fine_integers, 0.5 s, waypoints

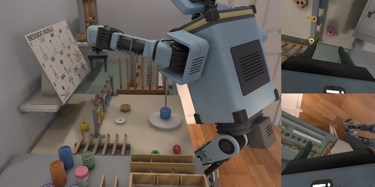R 404 -298 322, 0 0 -100, -100 3 0, 110. L 633 314 197, -6 5 -100, 66 75 0, 71. Base. Camera -527 934 653, 70 -57 -43, -64 -77 -1
40418,-29751,32240,-21848,22532,-45,11000,63334,31439,19668,-10912,-28708,-382,7099,0,0,0

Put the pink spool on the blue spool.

40412,-29750,32239,-21849,22532,-44,11000,62859,33385,5093,-10720,-27940,-641,7099,-14,1,0
